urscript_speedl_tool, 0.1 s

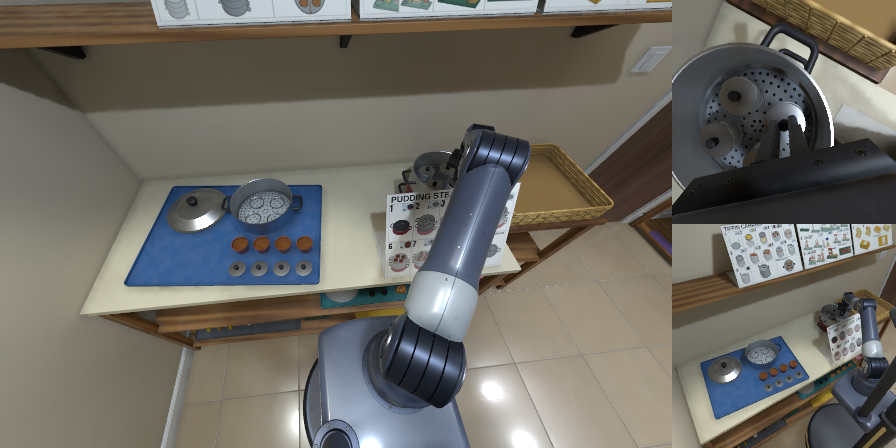R 462 662 683, 18 96 23, 78 0 -63, 14. Base. Head -6 54. Camera 1593, 0 81 58, 100 0 0

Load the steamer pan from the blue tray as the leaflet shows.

speedl(in_tool([-0.007, -0.002, 0.027, 0.00, 0.00, 0.00]), a=5)
rq_move(254)
set_base([0.000, 0.000, 0.00])
set_head([0.00, 0.00])
